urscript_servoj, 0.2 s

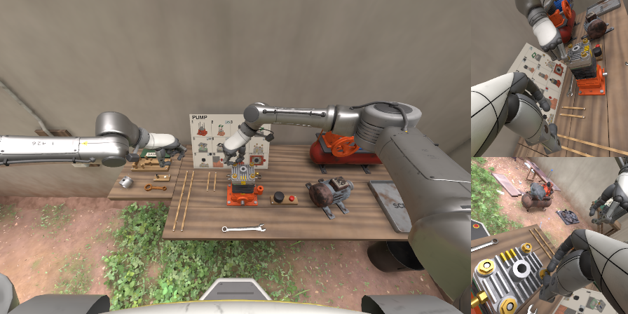R joints 74 36 -79 90 111 -56 -58, 594 6 219, 1 0 -100, -42 91 -1, 0, tips 18 40 123, 19 64 123, 7 49 67, -12 46 60. L joints 65 80 -86 129 61 -32 24, 550 236 278, 0 0 -100, -61 79 0, 13, tips 16 -30 122, 18 -72 123, 7 -47 80, -11 -43 71. Torso joints 846. Base. Head 0 49. Camera 137 3 782, 66 0 -76, 0 -100 0
servoj([1.2879, 0.6259, -1.3713, 1.5739, 1.9428, -0.9817, -1.0146]) # right
rq_move(255) # right
set_thumb([0.018, 0.040, 0.123]) # right
set_index([0.019, 0.064, 0.123]) # right
set_middle([0.007, 0.049, 0.067]) # right
set_ring([-0.012, 0.046, 0.060]) # right
servoj([1.1293, 1.3917, -1.4933, 2.2537, 1.0597, -0.5631, 0.4208]) # left
rq_move(222) # left
set_thumb([0.016, -0.030, 0.122]) # left
set_index([0.018, -0.072, 0.123]) # left
set_middle([0.007, -0.047, 0.080]) # left
set_ring([-0.011, -0.043, 0.071]) # left
set_torso([0.846])
set_base([0.000, 0.000, 0.0000])
set_head([0.0009, 0.8499])

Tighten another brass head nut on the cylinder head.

servoj([1.2840, 0.6316, -1.3756, 1.5874, 1.9406, -0.9761, -1.0057]) # right
rq_move(254) # right
servoj([1.1293, 1.3919, -1.4926, 2.2556, 1.0575, -0.5646, 0.4232]) # left
rq_move(221) # left
set_thumb([0.016, -0.029, 0.122]) # left
set_index([0.017, -0.072, 0.123]) # left
set_middle([0.006, -0.048, 0.080]) # left
set_ring([-0.011, -0.043, 0.072]) # left
set_base([0.000, 0.000, -0.0002])
